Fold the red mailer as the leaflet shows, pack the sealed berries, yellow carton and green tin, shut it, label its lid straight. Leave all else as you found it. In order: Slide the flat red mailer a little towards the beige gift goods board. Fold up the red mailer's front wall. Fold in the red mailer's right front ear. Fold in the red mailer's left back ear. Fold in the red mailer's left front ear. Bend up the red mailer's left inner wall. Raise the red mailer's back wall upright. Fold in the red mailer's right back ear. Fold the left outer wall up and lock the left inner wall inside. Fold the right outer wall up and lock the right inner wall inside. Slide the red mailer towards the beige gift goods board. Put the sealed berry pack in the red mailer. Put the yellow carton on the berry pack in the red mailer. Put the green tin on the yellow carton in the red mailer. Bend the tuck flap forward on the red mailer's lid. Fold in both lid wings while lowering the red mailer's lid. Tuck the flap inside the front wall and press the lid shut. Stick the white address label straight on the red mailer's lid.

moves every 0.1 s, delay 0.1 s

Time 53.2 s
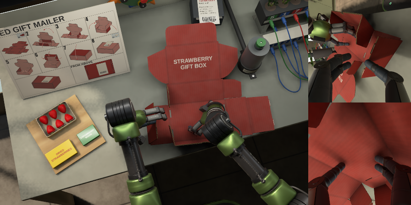C572 R537835343471595512451496413069t500457645i512543646m488543646e601784256 L499816339568569523434572478030t500520643i512472646m488473647e495779248

L504517497501502498500t500491497i500512497m500511497
L502517498500504500500t500488496i500511497m500512497
Rt500495500 L502517499499505503500t500488496i500511497m500511497
L502516500498505506500i500507499
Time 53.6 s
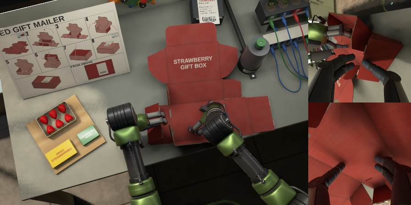C572 R537835343472595512451496413070t500457646i512543646m488543646e601784256 L501821337570568522435574480012t500512641i512483644m488483644e495780246

L504515500497506510500t500494499i500507499m500507499
Ri500505502 L504514500496506514500t500498501i500504500m500504500
L504515500496507518500t500498501i500504500m500504500
Rt500495501 L503516500496507521500t500513506i500494504m500494504
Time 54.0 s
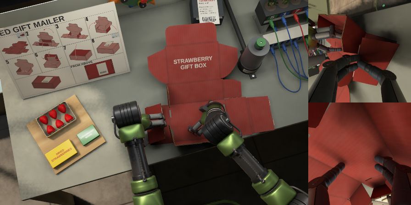C572 R537835343472595512451496413070t500456645i512543646m488543646e601784256 L501826337565574516428567483000t500504639i512491643m488490643e497780248

L501516500496508521500i500495503
L501515500496507519500t500512505i500497502
L500513500497505513500t500508503i500499500
L499511500t500507503i500500499m500499500
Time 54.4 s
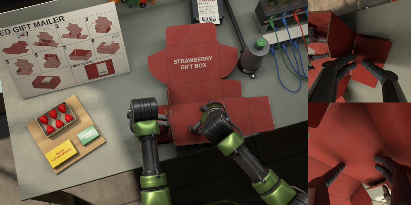C572 R537835343471595511451496413070t500456646i512543647m488543646e601784256 L502832337548588508413548487011t500513644i512484647m488486647e500779250

L492504499500501502500i500501499
L485496498501499498500t500509503i500499500m500499500
L481492497501498495500t500510503i500499500
Ri500506500 L480493497501497493500t500512502i500497500m500497500
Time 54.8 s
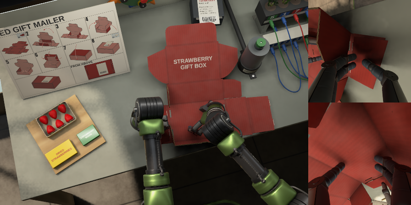C572 R537835343471595512451496413070t500456646i512543647m488543646e601784256 L500833337543590506411543488013t500515645i512484647m488485647e500779250

L483496497501498493500t500511501i500497500m500496500
Rt500495500 L484498497501498493500t500509500i500497500
L487500497501499493500t500509500i500495500m500495500
L488501497501499493500t500500499i500495500
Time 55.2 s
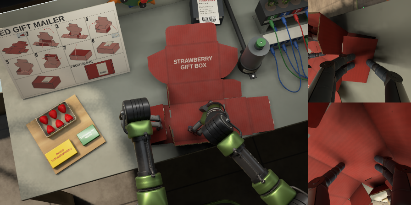C572 R537835343472595512451496413070t500456646i512543646m488543646e601784256 L494831336549587508414550487028t500526647i512481647m488481647e497779250

Ri500506501 L488505497501499493500t500496499i500495500
L489508496502500493500
L492508497502500494500
Rt500494500
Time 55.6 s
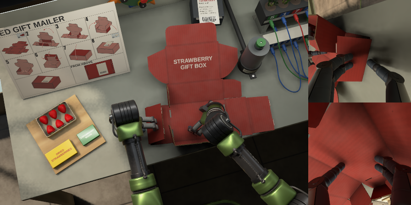C572 R537835343472595512451496413070t500456645i512543646m488543646e601784256 L490832335556583509419557487032t500526646i512476647m488478647e495779249

hold
Li500501500
hold
hold
Rt500494501 L504502500499499500500i500502500
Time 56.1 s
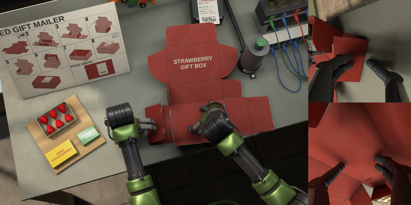C572 R537835343471595512451496413070t500456645i512543646m488543646e601784256 L489833334558581510420559487030t500524645i512475647m488478647e494779249

Ri500507501 L508503501499498500500
L512504501
L513503501
L511503501
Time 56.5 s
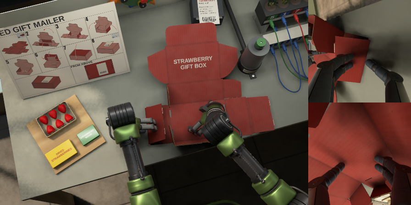C572 R537835343472595512451496413070t500456646i512543646m488543646e601784256 L491833334558581510421559486028t500523645i512478646m488478647e495779249

L507501501t500503501i500499501
L505494501501500498500t500503501
L504487501501500495500t500503501i500498501
L504481500504501491500
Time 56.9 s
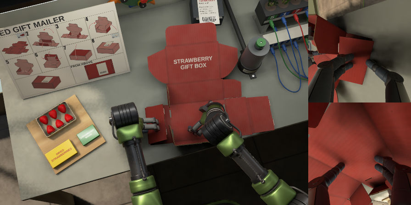C572 R537835343472595512451496413070t500456646i512543646m488543646e601784256 L493833335558581511421559485030t500524645i512478647m488478647e496779248

L502478499506502487500t500499500
Rt500494500 L502478499509501484500
L503479499510500482500t500495499i500498500
Ri500508502 L506480499510497482500t500494499i500499500
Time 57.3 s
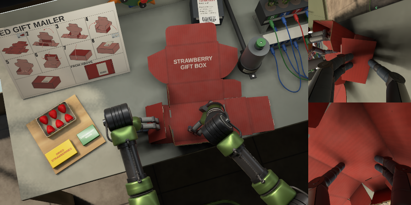C572 R537835343472595512451496413070t500456646i512543646m488543646e601784256 L493827334567573514428569490035t500529646i512477647m488478647e494780247

L511481500509495482500t500493499
L518484501508494484500t500493499i500501500
L524489502507493487500t500494499
Ri500509501 L529496502506493494500
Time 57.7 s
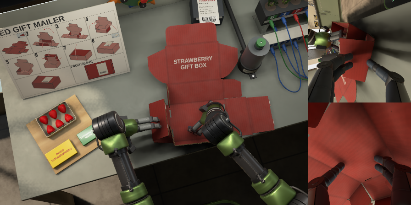C572 R537835343472595511451496413070t500455645i512542647m488543646e601784256 L495820334579557524442582494030t500524645i512476647m488478647e493781243

L529500502504493501500
Rt500496500 L516498499t500505502
Ri500510500 L498491496
L486486493t500503501
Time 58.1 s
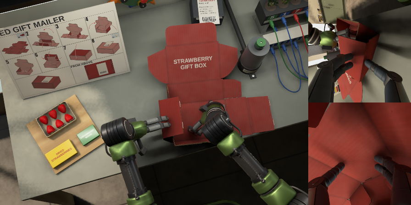C572 R537835343471595511451495413070t500456645i512543647m488543646e601784256 L504818335578554532445583495027t500521645i512477647m488478647e497783237

Rt500495501i500509501 L481482491
L481479491
L483479492
L488484495
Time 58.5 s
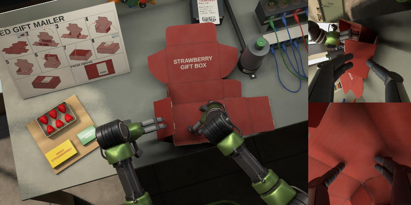C572 R537835343471595512451496413070t500456645i512543647m488543646e601784256 L498813332578554533445583495030t500524646i512477647m488478647e496783236

hold
Rt500494500
hold
hold
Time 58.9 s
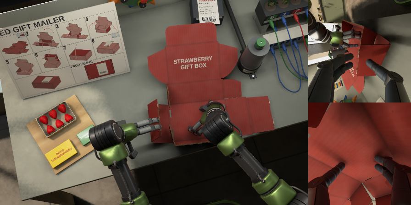C572 R537835343471595512451496413070t500456646i512543647m488543646e601784256 L495809331578554533445583495030t500524646i512477647m488478647e495782237

Ri500508500 L501498512503508505500t500503500i500497500m500497500
L501496524506516510500m500496500
L501494534509523514500t500505500i500495500m500494500
L502495537510525515500t500503500i500497500m500497500
L502496537510525515500t500505500i500494500m500495500
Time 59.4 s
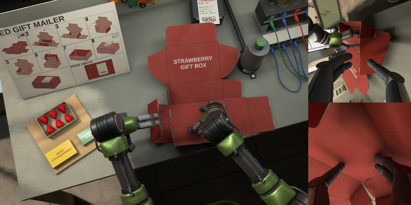C572 R537835343471595512451496413070t500456645i512543646m488543646e601784256 L495808336577558526438578507036t500527646i512474647m488474647e494781243

L504497537510525515500t500503500i500497500m500497500
L506499536510525515500t500506500i500494500m500494500
L509500536510526515500t500503500i500497500m500497500
L514503536510527515500t500506500i500493500m500493500
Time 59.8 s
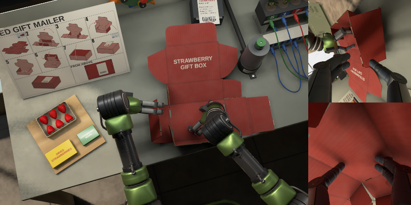C572 R537835343472595512450496413070t500456645i512544646m488543646e601784256 L496807348572569511432565534046t500532646i512469647m488469647e492776256

Rt500494501 L518505536510529514500t500503500i500497500m500497500
Ri500507501 L523508535510530514500t500507500i500493500m500493500
L526510534509531513500t500503500i500497500m500497500
L528512533509531513500t500507500i500493500m500493500
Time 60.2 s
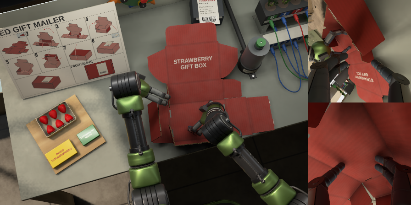C572 R537835343472595512450496413070t500456646i512544646m488543646e601784256 L501809359561579498439549562057t500538646i512464647m488464647e494770267

L528512530508529512500
L521514518506521509500
Rt500493500 L512515505
L505515491
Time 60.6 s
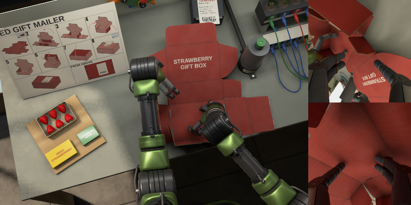C572 R537835343472595512450496413070t500457646i512544646m488543646e601784256 L510813369547587487457536583069t500544646i512458647m488458647e498764276

Ri500506501 L502513483502500500500
L502506475503500499500
L503498470503500499500
L503492466503501499500
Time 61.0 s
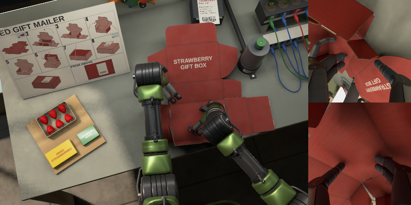C572 R537835343471595512450496413070t500456646i512543646m488543646e601784256 L511818364546588488459533585070t500544646i512457647m488457647e499770268

L504490464503501499500
L504494465504500499500t500498500
L504498467504500499500
Ri500506501 L503501471505499499500
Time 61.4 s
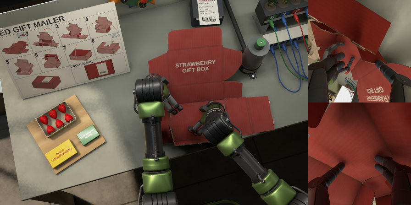C572 R537835343471595512451496413070t500456646i512543646m488543646e601784256 L512815354546588491460529587071t500545646i512457647m488457647e500775259

L503503473505499499500
L503506475505499500500
L503509478505499500500
L503512483506498500500
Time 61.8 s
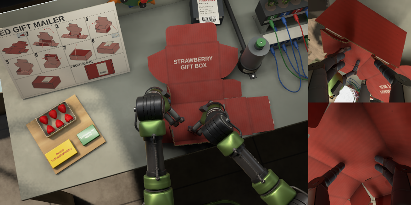C572 R537835343471595512451496413070t500456645i512543646m488543646e601784256 L513815345547588497459524588070t500544646i512457647m488457647e501780247

L502513489506497500500
L501510494505498500500
hold
hold
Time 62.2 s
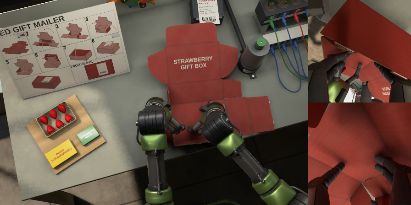C572 R537835343471595512451496413070t500456645i512543647m488543646e601784256 L514819340547588504457519588070t500544646i512457647m488457647e502782239

hold
hold
L496483502
L491467506
L486464522498500500500
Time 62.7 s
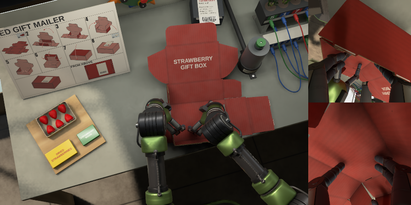C572 R537835343471595512451496413070t500456645i512543647m488543646e601784256 L513817340547588505457518589070t500544646i512457647m488457647e501782239

L484475539495500500500
L489491554490501501500
L497502561486502502500
L505509562483503502500
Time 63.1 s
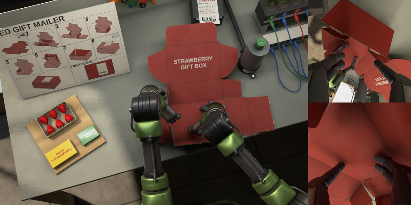C572 R537835343471595512451496413071t500455645i512543647m488543646e601784256 L509810350547588501457522588070t500544646i512457647m488457647e500778252

L508512558483502502500
L507514538488501502500
L505515514
L503517492500500501500
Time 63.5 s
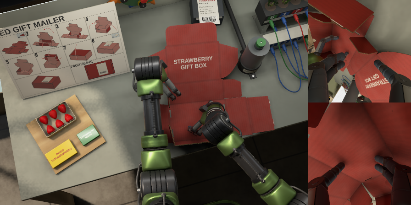C572 R537835343471595512451496413070t500456645i512544646m488543646e601784256 L511813369545588483459537584070t500544646i512457647m488457647e499763278

L502517481503501499500
L501512477506501498500
L501506476508501498500
Ri500505501 L501500476510500498500
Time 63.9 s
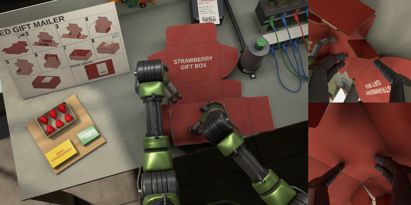C572 R537835343471595512451496413071t500456645i512543647m488543646e601784256 L512818365545588484460536584070t500544646i512457647m488457647e500766274

L502497475510500498500
L503497473510500498500t500499500
L503498472508500499500
L503500472507500499500
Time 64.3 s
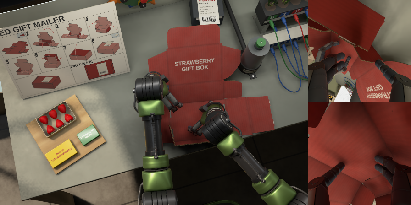C572 R537835343471595512451496413071t500456645i512543647m488543646e601784256 L512816357547588496461524589072t500546646i512457647m488457647e500776257

Rt500495501i500505502 L504502472505499499500t500497500
L504505473503499499500t500496500
L504507474501498499500t500495500
L504508476500498499500t500495500
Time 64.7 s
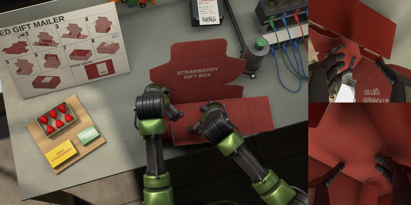C572 R537835343471595512451496413071t500455646i512543647m488543646e601784256 L513816349547588504460517590072t500546645i512457647m488457647e501780246

Ri500506501 L504506481500497499500t500498500
Rt500495500 L503506486500496500500t500501500
Ri500506500 L503508491500495500500
L502506496
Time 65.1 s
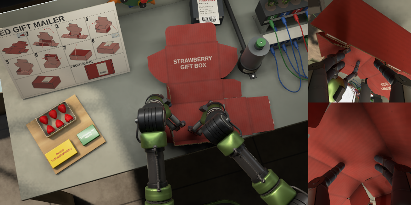C572 R537835343471595512451496413071t500456646i512543647m488543646e601784256 L514818343547588505457518589069t500543645i512457647m488457647e502782240

hold
Lt500502500
hold
Lt500503501
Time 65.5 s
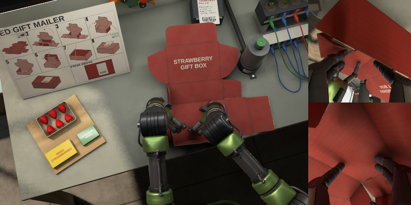C572 R537835343471595512451496413071t500455646i512543647m488543646e601784256 L514819341547588508454517587068t500542645i512457647m488457647e502782238

Rt500496500 Lt500504501
L498493501
L494477502t500505500
L489468513498500500500
L484470529497501500500t500500499
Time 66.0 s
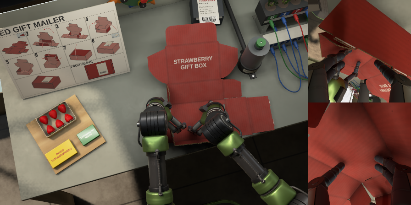C572 R537835343471595512451496413071t500456645i512543646m488543646e601784256 L513815342547588507454517587072t500546646i512457647m488457647e501782240

L486484545493502500500t500498500
L493498555488503501500
L502507559484504501500
L507511560482504502500
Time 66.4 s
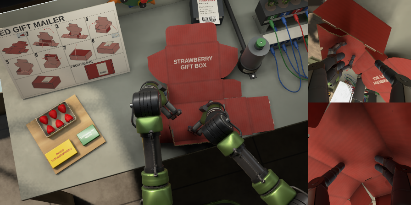C572 R537835343471595512451496413071t500456645i512543646m488543646e601784256 L510810353547588501456523587071t500545645i512457647m488457647e500777255

Ri500505501 L508512548485504502500
L506513526
L503515504
Ri500504501 L501515490
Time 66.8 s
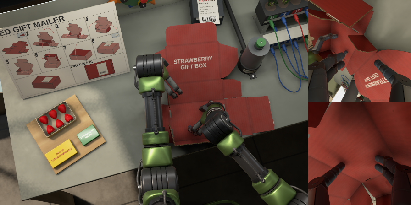C572 R537835343471595512451496413070t500456645i512544646m488543646e601784256 L512814370545588483459537583070t500544646i512457647m488457647e500762279

Rt500495501 L501513484502500500500
Ri500504501 L501510481504501499500
Ri500504501 L501506480506501498500
L501502479508501498500
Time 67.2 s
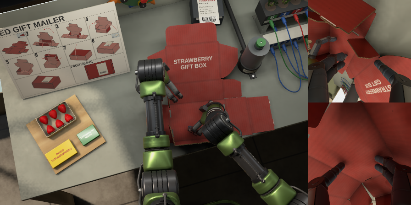C572 R537835343471595512451496413070t500456645i512543647m488543646e601784256 L513818366545588484460536584070t500544646i512457647m488457647e500766274

L501499482508500499500
L501500487505500499500
hold
Lt500496500
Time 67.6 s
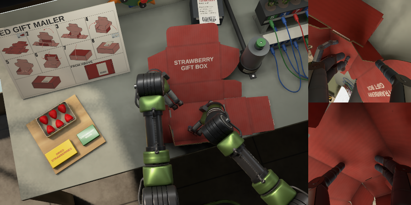C572 R537835343471595512451496413070t500456646i512543646m488543646e601784256 L513818360546588492460529587073t500547645i512457647m488457647e500772265

hold
Ri500503501 Lt500495500
L501503496
L501502491501500500500t500495500
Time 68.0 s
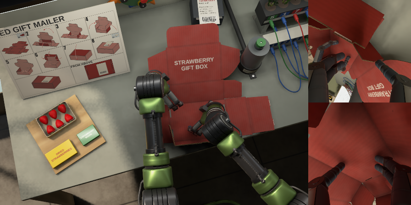C572 R537835343471595512451496413070t500456646i512544646m488543646e601784256 L513817360546588493461528588072t500546645i512457647m488457647e500773264

L502500485503500499500t500495500
L502500481505500499500t500494500
L502500478505500499500
L503502478504500499500
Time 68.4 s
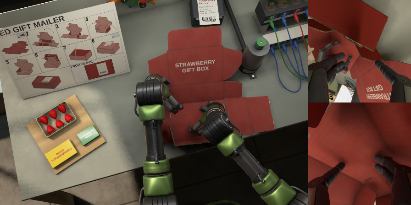C572 R537835343471595512451496413070t500456646i512543647m488543646e601784256 L513816356546589499461522589071t500546645i512457647m488457647e500776257

Rt500495500 L503503479503500499500t500494501
L503505484
L502506489t500494501
Ri500503501
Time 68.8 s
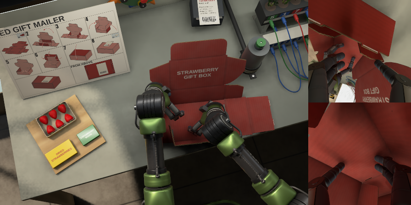C572 R537835343471595512451496413071t500455645i512543647m488543646e601784256 L513815351547588504461517590070t500544645i512457647m488457647e501779250

hold
hold
Rt500496500
L502507495497500499500
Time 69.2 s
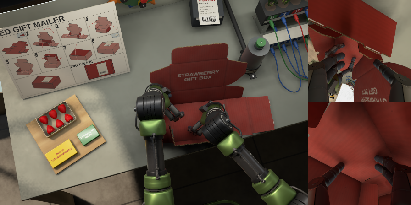C572 R537835343471595512451496413071t500455645i512543647m488543646e601784256 L513815351547588504461517590068t500542646i512457647m488457647e501779249

L503508489498499499500t500498500
Rt500497501 L503508484
L504509481498498499500t500499500
L504511481498498499500t500500501
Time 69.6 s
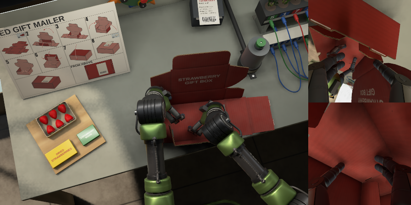C572 R537835343471595512451496413071t500455645i512543647m488543646e601784256 L514815347547588506459516590067t500541645i512457647m488457647e501781245

L504512484497497499500t500501501
L504514487497497499500t500502501
L504515491497496499500
L503516494497496499500t500503501
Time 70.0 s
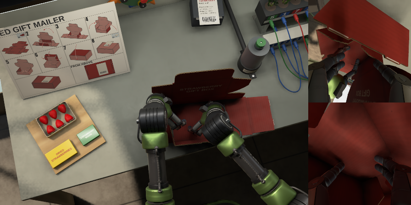C572 R537835343471595512451496413071t500455646i512543647m488543646e601784256 L514815344547588508457514589067t500541645i512457647m488457647e502782241

Rt500498500i500504501 Lt500503501
Lt500503501
Lt500503501
Lt500504501
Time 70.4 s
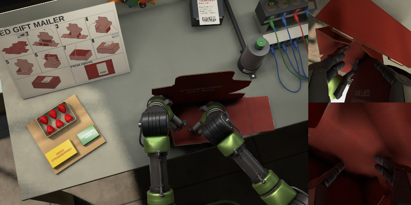C572 R537835343471595512451496413071t500455645i512543647m488543646e601784257 L515816343546588512454512588068t500542645i512457647m488457647e502782238

hold
R502507499
R503491499t500499500 Lt500504501
R505473500
R512455504 Lt500505501
R521447507t500501500i500498499
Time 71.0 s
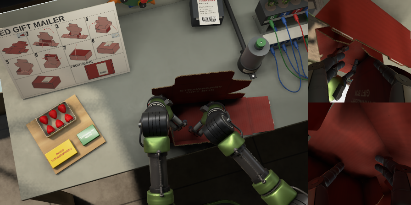C572 R538831343471595511451495413073t500454645i512546648m488543646e601784256 L515816343546588512454512588068t500542645i512457647m488457647e502783238

R532455510 Lt500506502
R541466511 Lt500507502
R548478511499500500500t500501500i500499500
R552485510499501501500t500503500i500497500m500497500 Lt500507501
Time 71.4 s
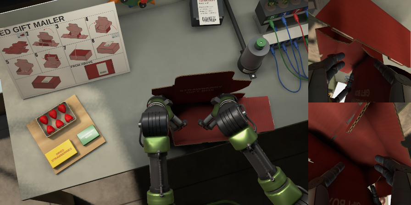C572 R546817345471595511451495413071t500455645i512544647m488543646e603784256 L515816343546588512454512588068t500542646i512457647m488457647e502783238

R548491506497504506500t500505500i500496500m500496500 Lt500508501
R543496503494508511500t500503500i500497500m500497500
R538500503493510515500t500504500i500497500m500497500
R536503506493511517500t500510499i500492500m500492500 Lt500509500
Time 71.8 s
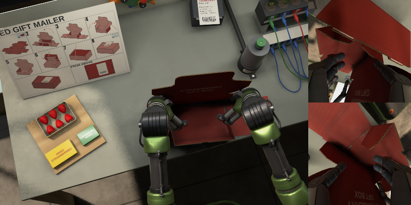C572 R562813347466594510448490415065t500459646i512541647m488540646e607784252 L515816343546588512454512588068t500542646i512457647m488457647e502783238

R534507512495511517500t500501500i500499500m500499500
R532510517496512517500t500507499i500494499m500494499
R530512521496512517500t500501500i500497500m500498500
R529514524497512517500t500506500i500496500m500496500
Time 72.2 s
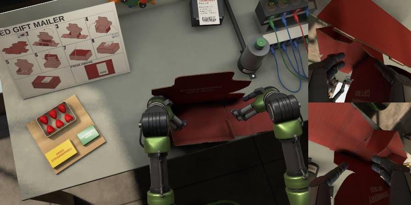C572 R573815350450586509442474423055t500464645i512536647m488536646e609785250 L515816343546588512454512588069t500543645i512457647m488457647e502783238

R528515526497511517500t500501501
R526516527498511517500t500504500i500497500m500497500 Lt500509501
R523517527497512517500t500510498i500491499m500492499
R520517526497512517500t500504500i500495500m500495500
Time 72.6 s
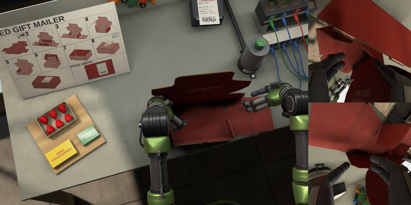C572 R583819357435575513439459432047t500468645i512532647m488532646e610784253 L515816343546588512454512588069t500543645i512457647m488457647e502783238

R516515524497511516500i500499500m500499500
R511513521498510515500t500504500i500497500m500497500
R507511519498509514500t500501500i500497500m500498500
R503511517498508513500t500503499m500497500
